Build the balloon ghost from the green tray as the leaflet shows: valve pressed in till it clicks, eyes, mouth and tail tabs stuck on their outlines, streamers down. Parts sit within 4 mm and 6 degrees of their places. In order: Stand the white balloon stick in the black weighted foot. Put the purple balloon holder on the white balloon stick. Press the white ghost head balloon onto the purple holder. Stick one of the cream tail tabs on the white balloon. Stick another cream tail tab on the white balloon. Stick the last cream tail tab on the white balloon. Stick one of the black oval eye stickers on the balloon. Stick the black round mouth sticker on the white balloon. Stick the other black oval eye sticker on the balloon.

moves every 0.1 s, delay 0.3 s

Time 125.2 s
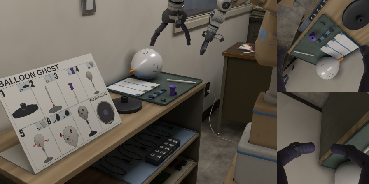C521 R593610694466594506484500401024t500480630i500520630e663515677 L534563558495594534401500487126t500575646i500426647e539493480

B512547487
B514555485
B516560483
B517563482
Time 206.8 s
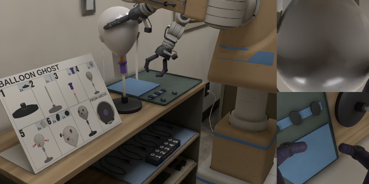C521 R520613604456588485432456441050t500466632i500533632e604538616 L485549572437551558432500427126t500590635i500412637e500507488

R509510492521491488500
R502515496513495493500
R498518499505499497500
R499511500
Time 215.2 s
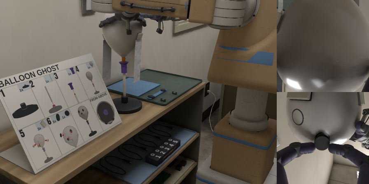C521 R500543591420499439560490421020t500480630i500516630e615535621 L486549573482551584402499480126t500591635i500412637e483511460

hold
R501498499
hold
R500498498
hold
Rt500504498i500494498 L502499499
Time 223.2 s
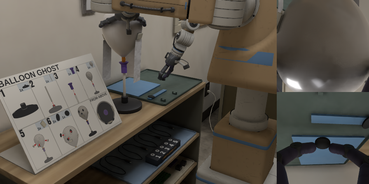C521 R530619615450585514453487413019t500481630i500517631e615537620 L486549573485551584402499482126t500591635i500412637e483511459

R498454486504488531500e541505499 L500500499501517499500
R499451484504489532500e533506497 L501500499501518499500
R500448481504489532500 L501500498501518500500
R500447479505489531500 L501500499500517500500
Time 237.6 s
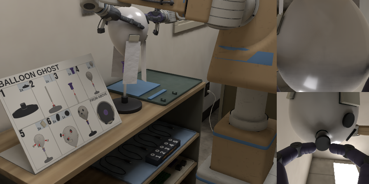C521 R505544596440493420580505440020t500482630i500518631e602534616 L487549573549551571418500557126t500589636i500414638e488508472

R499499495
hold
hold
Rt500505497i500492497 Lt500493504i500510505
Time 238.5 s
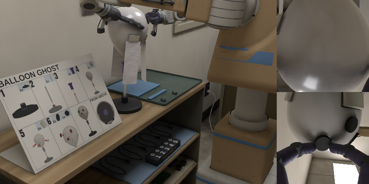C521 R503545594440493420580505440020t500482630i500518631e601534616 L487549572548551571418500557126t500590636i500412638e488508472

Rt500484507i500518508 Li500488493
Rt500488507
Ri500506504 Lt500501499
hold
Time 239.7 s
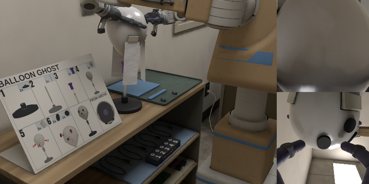C521 R504545595440493420580504440060t500462638i500538639e602534617 L488549573549551571418500557126t500601626i500398629e488508472

R523489525 L493490486
R525489528 L491487482
R526488529 L489486479
R522489524 L486484475
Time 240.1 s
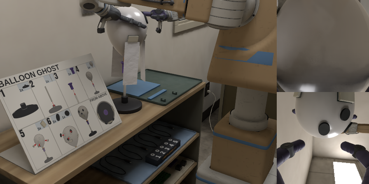C521 R512542605440493420580504440060t500461638i500538639e607531619 L486548571549551571418500557126t500601626i500398629e487507469

R515492515 L483480472
R508495506 L481478468
L482477468
L485481473
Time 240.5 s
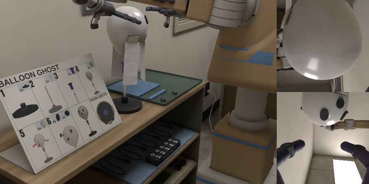C521 R521538618440493420579504439060t500461638i500538639e608529620 L480542562548551571417500556126t500601626i500398629e485503462

L490487481
L496494490
L500497496
hold
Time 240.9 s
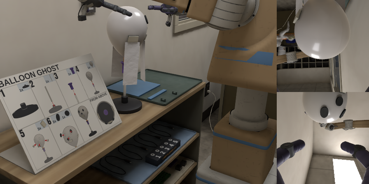C521 R522537619440493420580504440060t500461638i500538639e608529620 L472533551548551571417500556126t500601626i500398629e484498456

hold
hold
hold
L503499499
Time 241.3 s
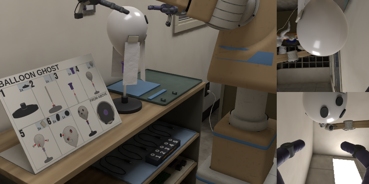C521 R522537619440493420580504440060t500461638i500538639e608529620 L472533549549551571418500557126t500601626i500398629e484498456

R502497497 L504499499
L503499498
R502498497
hold
hold
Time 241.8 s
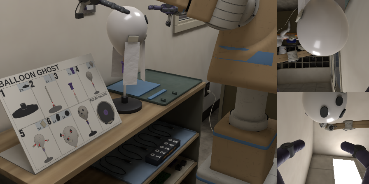C521 R522537619440493420580504440060t500461638i500538639e608529620 L472533550549551571418500557126t500601626i500398629e484498456

hold
hold
hold
hold
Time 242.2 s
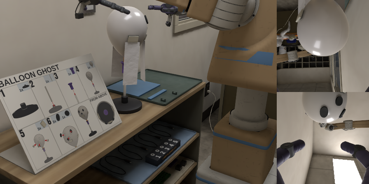C521 R522537619440493420580504440060t500461638i500538639e608529620 L472533550549551571418500557126t500601626i500398629e484498456

hold
hold
hold
hold
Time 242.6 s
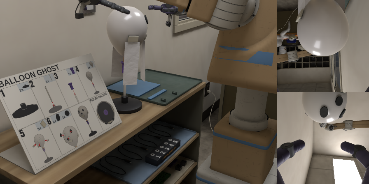C521 R522537619440493420580504440060t500461638i500538639e608529620 L472533550549551571418500557126t500601626i500398629e484498456

done
